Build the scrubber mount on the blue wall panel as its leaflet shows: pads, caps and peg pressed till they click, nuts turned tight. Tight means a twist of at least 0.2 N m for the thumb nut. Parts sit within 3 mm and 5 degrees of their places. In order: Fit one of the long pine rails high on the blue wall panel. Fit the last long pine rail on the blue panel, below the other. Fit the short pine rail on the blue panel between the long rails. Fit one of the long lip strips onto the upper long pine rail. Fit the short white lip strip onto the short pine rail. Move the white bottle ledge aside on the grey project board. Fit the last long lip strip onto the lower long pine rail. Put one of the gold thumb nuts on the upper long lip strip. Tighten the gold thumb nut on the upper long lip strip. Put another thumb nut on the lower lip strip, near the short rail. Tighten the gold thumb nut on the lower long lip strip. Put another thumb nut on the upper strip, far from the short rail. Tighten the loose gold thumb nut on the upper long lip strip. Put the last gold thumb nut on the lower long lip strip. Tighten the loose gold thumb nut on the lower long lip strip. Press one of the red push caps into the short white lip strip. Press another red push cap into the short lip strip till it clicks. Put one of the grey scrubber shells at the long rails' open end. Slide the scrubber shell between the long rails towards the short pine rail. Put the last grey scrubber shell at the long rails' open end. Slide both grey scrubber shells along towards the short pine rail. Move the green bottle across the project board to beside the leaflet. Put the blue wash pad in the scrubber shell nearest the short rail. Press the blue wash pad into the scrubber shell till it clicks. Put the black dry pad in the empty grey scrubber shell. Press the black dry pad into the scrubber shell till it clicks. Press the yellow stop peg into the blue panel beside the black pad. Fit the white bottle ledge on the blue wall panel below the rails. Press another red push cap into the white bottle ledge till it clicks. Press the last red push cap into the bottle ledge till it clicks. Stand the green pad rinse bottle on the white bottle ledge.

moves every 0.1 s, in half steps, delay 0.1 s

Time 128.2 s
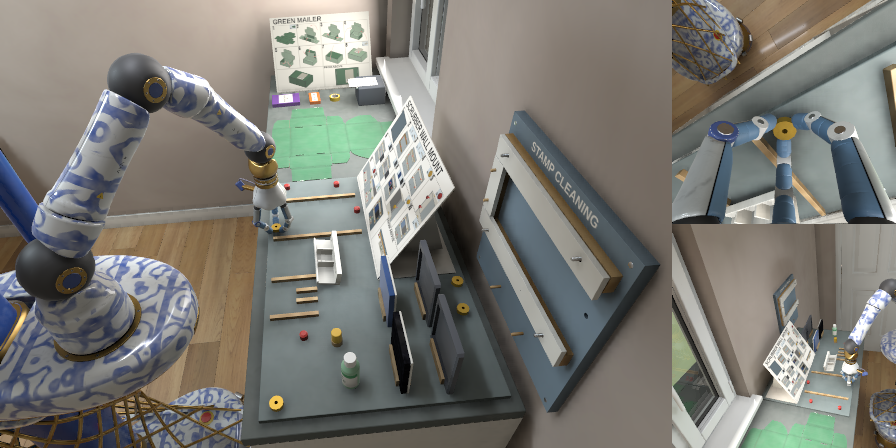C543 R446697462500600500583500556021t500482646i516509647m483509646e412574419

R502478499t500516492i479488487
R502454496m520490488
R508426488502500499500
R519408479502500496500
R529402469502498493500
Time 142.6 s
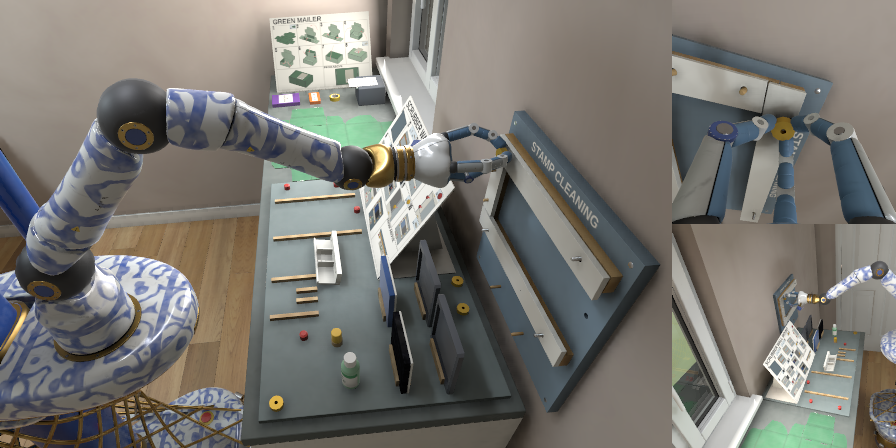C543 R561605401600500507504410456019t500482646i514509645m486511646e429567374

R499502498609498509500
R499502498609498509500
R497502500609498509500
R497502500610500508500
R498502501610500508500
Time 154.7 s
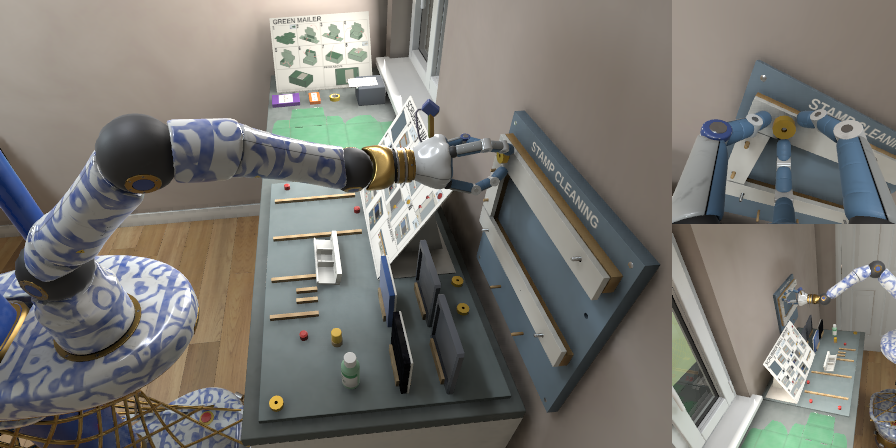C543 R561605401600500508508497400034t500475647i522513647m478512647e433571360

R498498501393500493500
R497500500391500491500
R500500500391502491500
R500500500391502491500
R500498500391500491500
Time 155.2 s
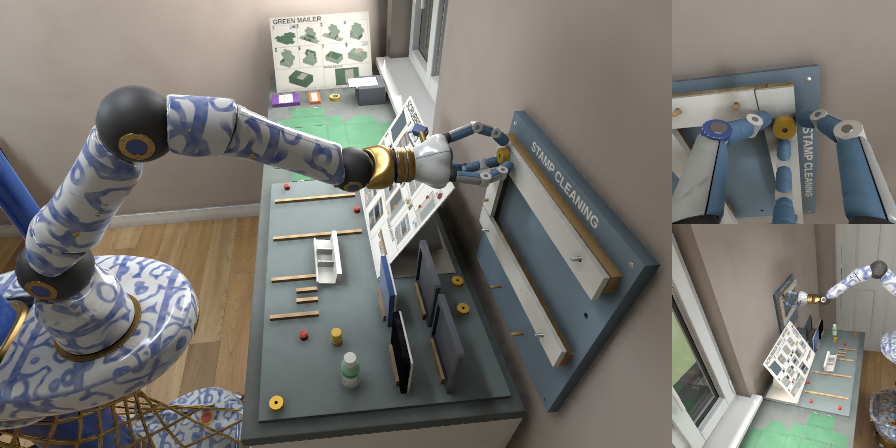C543 R561605401600500508504414449034t500475647i521513647m478512647e430567372

R499500498393500493500
R500500500391502491500
R500500500391502491500
R500500500391502491500
R500500500391500491500
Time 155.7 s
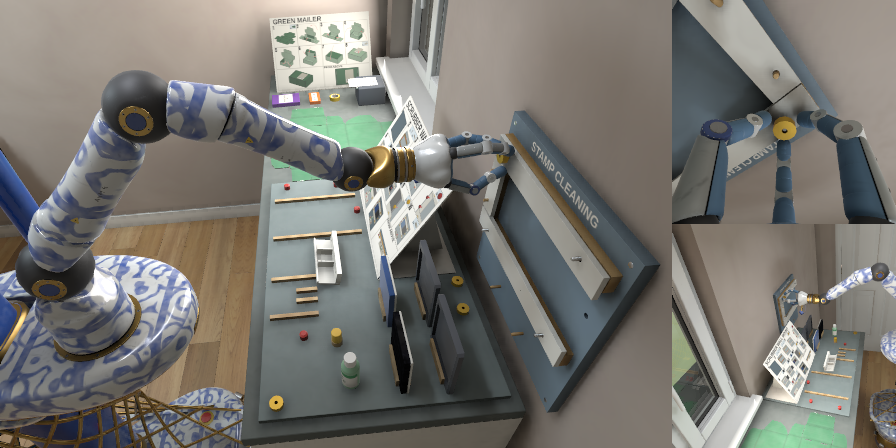C543 R561605401600500508496416555034t500475647i521513647m478512647e427567385

R500500500394500491500
R500500500394502491500
R498500501391502491500
R498500501391502491500
R500500500391500491500
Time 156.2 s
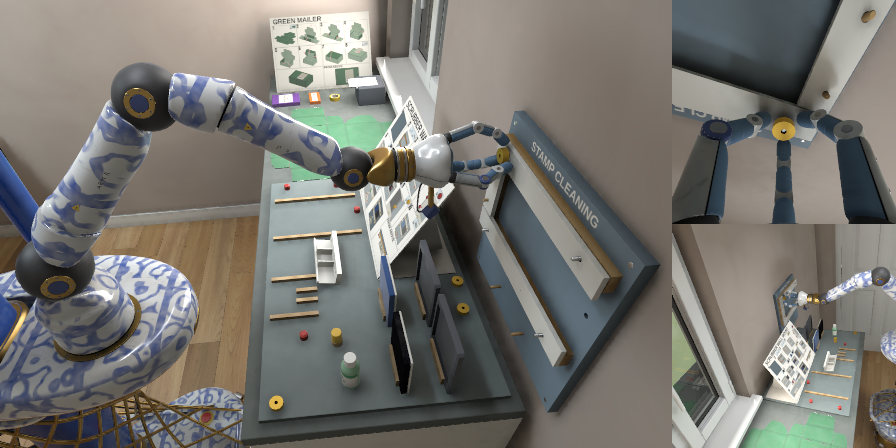C543 R561605401600501508492491599034t500475647i521513647m478512647e425568394

R500498500400500492500
R500498500438502494500
R500500500476502496500
hold
hold
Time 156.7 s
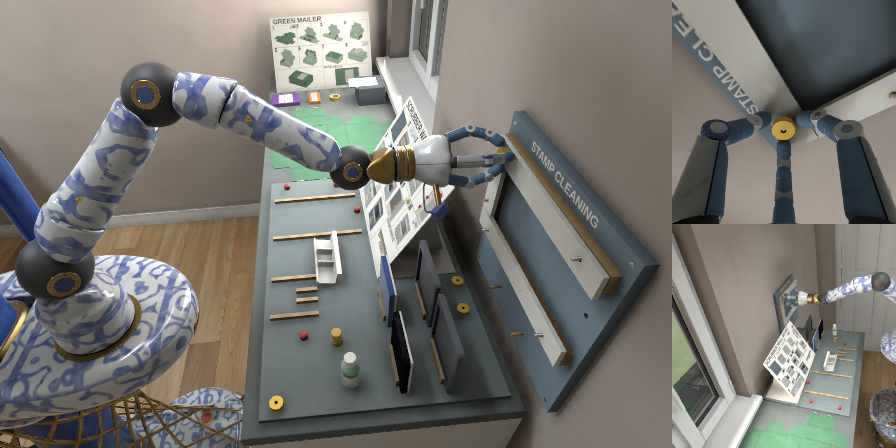C543 R561605401600500508493548587034t500475647i521513647m478512647e424572403

R500498500506500501500t500504500i497498500m503499500
R500498500508500501500t500506500i496497500m505498500
R500500500508500501500t500506500i496497500
R500500500513500500500t500506500i495497500m505497500
R500500500542500504500t500501500i495497500m505497500
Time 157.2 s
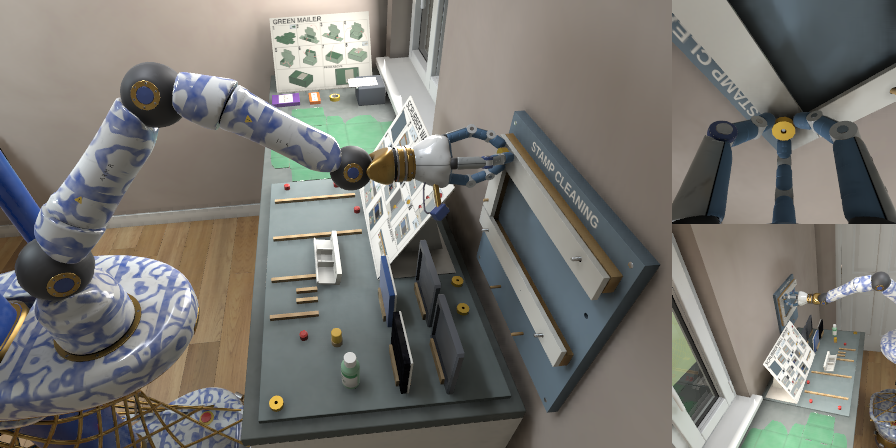C543 R561605401600500508493541591024t500480647i517510647m482511647e424571402

R500500500576500507500t500500499i495497500m502498500
R502500499597500508500t500510495i489495494m510493494
R502498499606500509500t500520490i479490486m520487486
R500498497609500509500t500526486i472485479m528482479
R499498498609498509500m527481480
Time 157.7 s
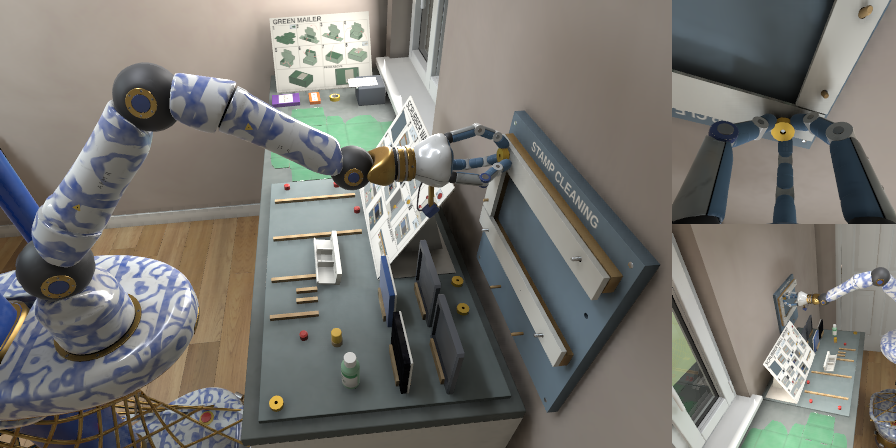C543 R562605401600501507494459591019t500483646i515509646m486512646e426568392

R499498498609498509500m525480481
R499498498609500509500t500523487
R499500498609500509500m524479481
R497500497609498509500e509498448
R497500497610498508500
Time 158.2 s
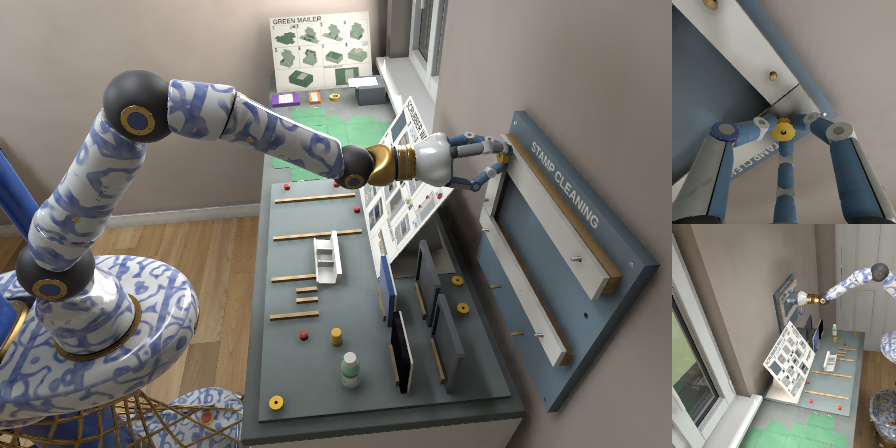C543 R562605401600501508500401514019t500483646i514509646m486511646e428567380

R497500497609500509500
R497500497610500511500
R497502497609498509500
R497502497610500508500m524478481
R499502498609500509500
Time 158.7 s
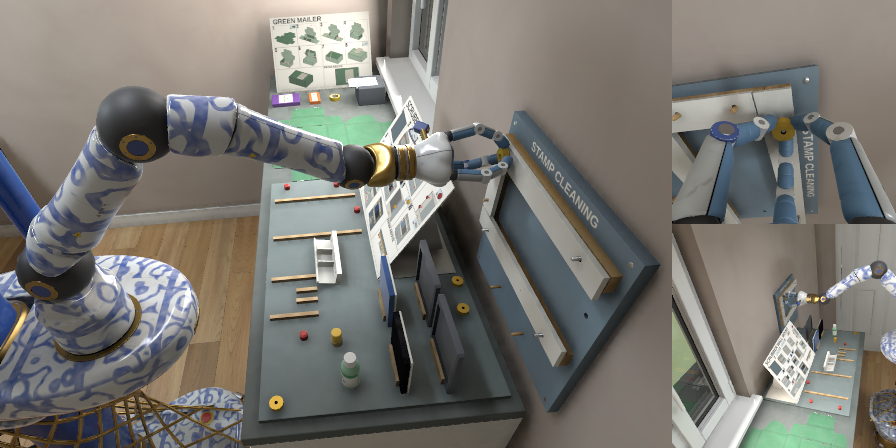C543 R562605401600501508506428431019t500483646i515509646m486511646e430568372

R499502498609500509500
R499502498610500508500
R499502498610500508500
R497502500609498509500e517524445
R497502500609498509500m523477480
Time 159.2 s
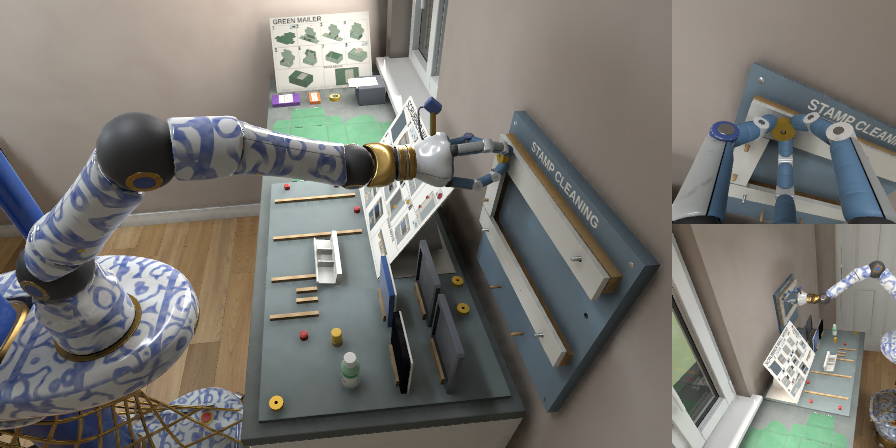C543 R562605401600501507507520402019t500483646i514509646m486511646e433571361

R497502500609500509500
R498502501609500509500
R498502501610500508500
R497502503610500508500
R497500503609500509500
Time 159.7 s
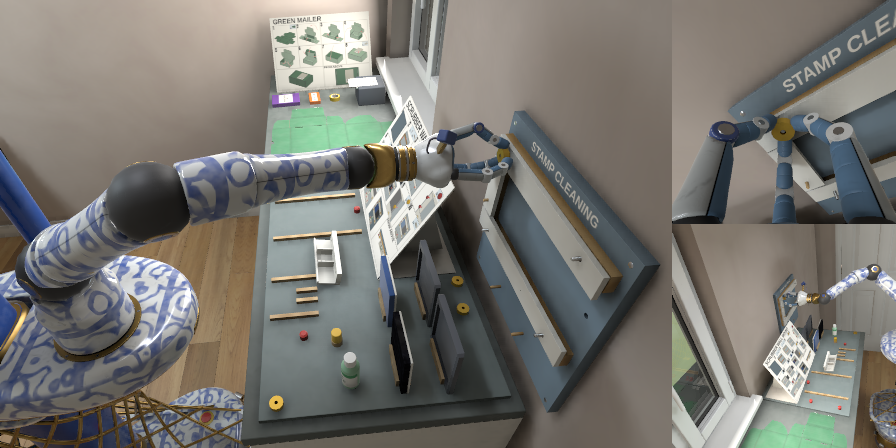C543 R562605401600501508501597474019t500482646i514509646m485510646e439583345

R497500503607500507500
R497500503607500507500
R498500501609498506500
R498498501609498506500
R498498501609500509500
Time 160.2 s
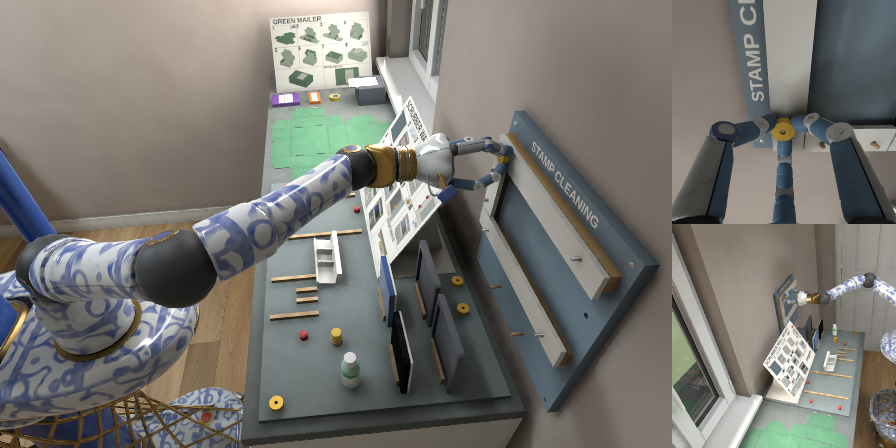C543 R562605401600501508494580559019t500483646i514509646m485510646e444597336

R497498500600500508500
R497498500563500505500i475484481
R497498500524500501500
Rt500521489i478485484m521479483
Rt500522488i477484483m522478481
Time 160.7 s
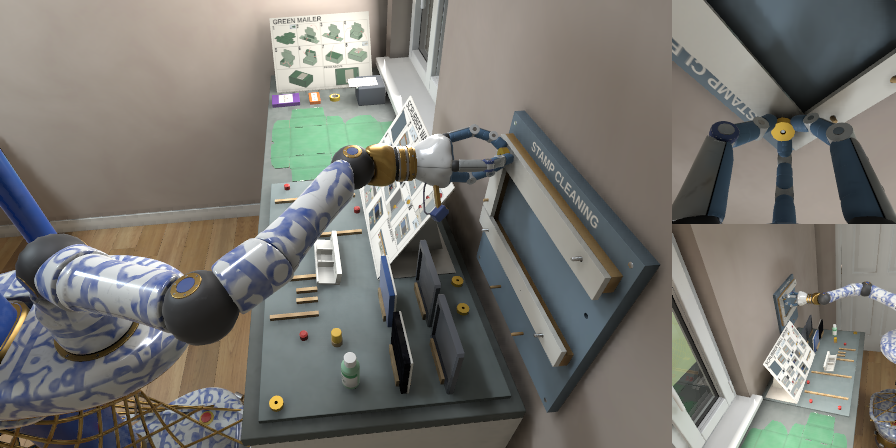C543 R562605401600502508492533594019t500482646i514509646m485510646e448613333

Rt500518491i481487487m519482486
R497496500496500498500t500506497i493495496m507494496
R497496500487500497500t500499500i500501500m500501500
R497498500455500496500t500499500i501501500m499501500
R497498500420500494500t500498500i501501500m498500500
R500498500398500493500t500498500m498501500
